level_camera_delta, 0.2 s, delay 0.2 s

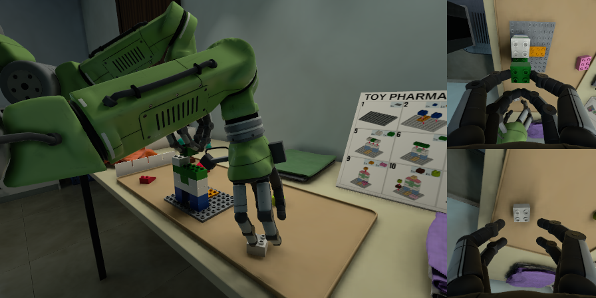R 67 212 325, 22 97 -8, 36 0 93, 53, tips 19 -35 147, 18 34 146, -18 35 146, -18 -35 146. L -70 110 483, 10 99 -9, 71 -1 71, 24, tips 18 18 145, 18 -22 146, -18 -5 145, -18 4 146. Base. Camera 1031, -1 24 97, 100 3 0

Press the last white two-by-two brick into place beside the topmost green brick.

R500500500500500500501t500500500i500501500m500500500r500499500 L499521496499500500485t501468482i499547471m500541466r500457464 B500500500
